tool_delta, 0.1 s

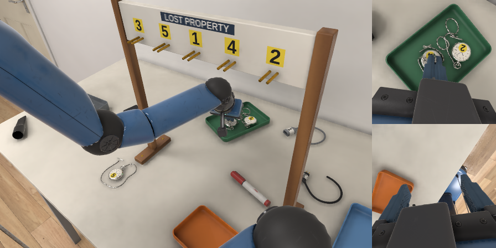R 78 506 144, 0 100 0, -8 0 -100, 94. L 92 591 753, 22 81 54, 92 0 -39, 1. Base. Camera 638, -6 63 78, 99 10 0

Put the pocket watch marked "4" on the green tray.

R500500500 L492499509500493499532 B500500500
